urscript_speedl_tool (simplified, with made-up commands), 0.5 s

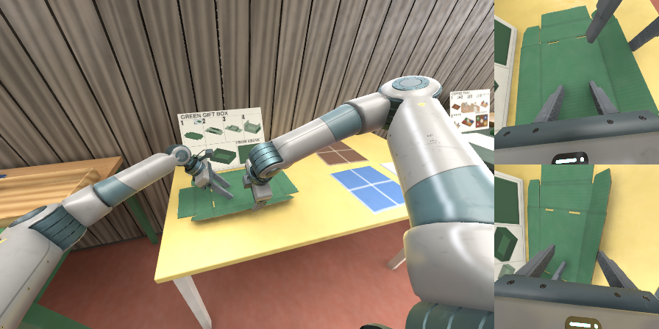R 16 454 446, -11 90 43, 24 45 -86, 101. L -83 501 517, 59 79 15, 25 1 -97, 59. Base. Head -17 35. Camera 520, 0 58 82, 100 0 0

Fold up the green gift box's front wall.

right: speedl(in_tool([-0.001, -0.009, -0.002, 0.01, -0.01, 0.01]), a=5)
right: rq_move(58)
left: speedl(in_tool([0.000, 0.000, 0.000, 0.00, 0.00, 0.00]), a=5)
left: rq_move(135)
set_base([0.000, 0.000, 0.000])
set_head([0.00, 0.00])
